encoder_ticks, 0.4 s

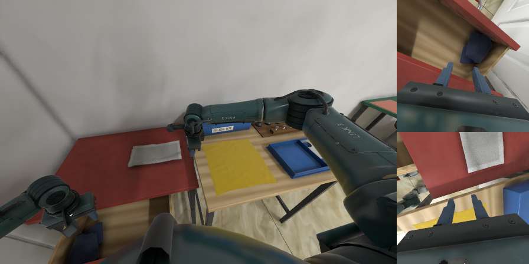R joints 87 26 -101 91 -102 71 -19, 512 -77 930, 18 5 -98, 98 -4 18, 40. L joints 21 63 -42 116 55 -90 60, 348 332 839, -1 10 -100, -30 95 10, 46. Torso joints 443. Base. Camera 112 -19 1380, 74 -17 -65, -22 -98 0
3041,2343,894,3088,890,2852,1827,40,2281,2763,1569,3370,2676,1027,2726,46,443,0,0,2048

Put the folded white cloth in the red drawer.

3023,2308,892,3031,887,2839,1809,40,2382,2620,1623,3266,2696,936,2969,40,443,0,0,2048
